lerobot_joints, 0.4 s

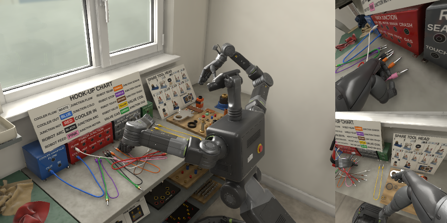R joints 144 72 -88 101 -58 95 -121, 396 -281 331, -27 55 -79, 94 -3 -34, 96, tips 15 -12 123, 21 106 124, 4 106 125, -13 107 122, -28 104 102. L joints 112 30 -116 95 -115 90 -35, 592 211 -1, 21 -6 -98, -30 -95 0, 6, tips 17 -32 106, 18 -62 108, 6 -43 74, -10 -40 66, -21 -39 60. Torso joints 168. Base. Camera -436 1108 974, 56 -68 -47, -77 -64 2
{"right_j1.pos": 143.5, "right_j2.pos": 71.6, "right_j3.pos": -88.1, "right_j4.pos": 101.0, "right_j5.pos": -58.0, "right_j6.pos": 95.3, "right_j7.pos": -121.1, "right_grip.pos": 100, "right_thumb_x.pos": 15.0, "right_thumb_y.pos": -12.0, "right_thumb_z.pos": 123.1, "right_index_x.pos": 21.1, "right_index_y.pos": 105.6, "right_index_z.pos": 124.2, "right_middle_x.pos": 4.0, "right_middle_y.pos": 106.3, "right_middle_z.pos": 125.3, "right_ring_x.pos": -12.5, "right_ring_y.pos": 106.7, "right_ring_z.pos": 121.6, "right_little_x.pos": -28.1, "right_little_y.pos": 104.4, "right_little_z.pos": 102.2, "left_j1.pos": 112.4, "left_j2.pos": 29.8, "left_j3.pos": -115.7, "left_j4.pos": 95.4, "left_j5.pos": -114.9, "left_j6.pos": 90.2, "left_j7.pos": -35.3, "left_grip.pos": 6, "left_thumb_x.pos": 17.2, "left_thumb_y.pos": -32.0, "left_thumb_z.pos": 106.1, "left_index_x.pos": 18.1, "left_index_y.pos": -62.3, "left_index_z.pos": 107.9, "left_middle_x.pos": 6.4, "left_middle_y.pos": -43.2, "left_middle_z.pos": 74.3, "left_ring_x.pos": -10.0, "left_ring_y.pos": -40.4, "left_ring_z.pos": 66.2, "left_little_x.pos": -21.3, "left_little_y.pos": -38.8, "left_little_z.pos": 60.0, "t1.pos": 168.3, "forward.pos": 0.0, "left.pos": 0.0, "turn_left.pos": 0.0}

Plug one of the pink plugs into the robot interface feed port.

{"right_j1.pos": 143.5, "right_j2.pos": 71.7, "right_j3.pos": -88.1, "right_j4.pos": 101.0, "right_j5.pos": -58.0, "right_j6.pos": 95.3, "right_j7.pos": -121.1, "right_grip.pos": 100, "right_thumb_x.pos": 14.9, "right_thumb_y.pos": -12.0, "right_thumb_z.pos": 123.1, "right_index_x.pos": 21.1, "right_index_y.pos": 105.6, "right_index_z.pos": 124.3, "right_middle_x.pos": 3.9, "right_middle_y.pos": 106.3, "right_middle_z.pos": 125.3, "right_ring_x.pos": -12.6, "right_ring_y.pos": 106.7, "right_ring_z.pos": 121.6, "right_little_x.pos": -28.2, "right_little_y.pos": 104.3, "right_little_z.pos": 102.2, "left_j1.pos": 112.4, "left_j2.pos": 29.8, "left_j3.pos": -115.7, "left_j4.pos": 95.4, "left_j5.pos": -114.9, "left_j6.pos": 90.2, "left_j7.pos": -35.3, "left_grip.pos": 0, "left_thumb_x.pos": 17.2, "left_thumb_y.pos": -36.7, "left_thumb_z.pos": 106.1, "left_index_x.pos": 18.2, "left_index_y.pos": -54.0, "left_index_z.pos": 108.1, "left_middle_x.pos": 5.6, "left_middle_y.pos": -43.3, "left_middle_z.pos": 74.5, "left_ring_x.pos": -10.1, "left_ring_y.pos": -39.7, "left_ring_z.pos": 65.5, "left_little_x.pos": -20.7, "left_little_y.pos": -38.8, "left_little_z.pos": 59.9, "t1.pos": 168.3, "forward.pos": 0.0, "left.pos": 0.0, "turn_left.pos": 0.0}
